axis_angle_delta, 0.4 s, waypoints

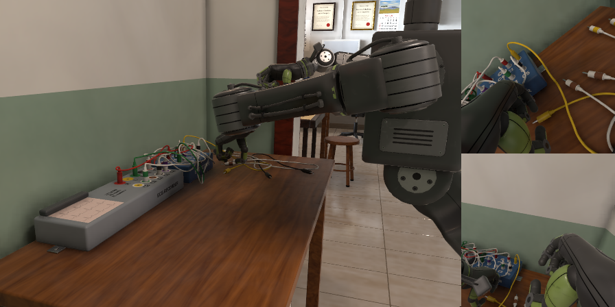R 444 -317 239, 28 59 -76, 92 6 38, 13, tips 17 27 107, 17 67 108, 6 43 75, -10 40 66, -22 39 60. L 497 -156 29, 0 -7 -100, -100 -3 0, 12, tips 17 -28 106, 18 -67 108, 6 -43 74, -10 -40 66, -21 -39 60. Base. Camera 33 881 333, 40 -89 -23, -91 -41 1

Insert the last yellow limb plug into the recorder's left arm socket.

right position: -0.1 0.2 0.1; gripper: 1.3; index: -0.1 0.0 0.0; middle: -0.1 0.1 0.0; ring: 0.0 0.0 0.1; little: 0.0 -0.1 -0.1
left position: 1.7 1.2 -2.8; rotation: -0.43 -0.11 0.90 0.8; gripper: 1.3; thumb: 0.1 0.1 0.1; index: 0.1 0.0 0.0; middle: 0.0 0.0 0.0; ring: 0.0 0.0 0.0; little: 0.0 0.0 0.0
base: 0.0 0.0 0.0
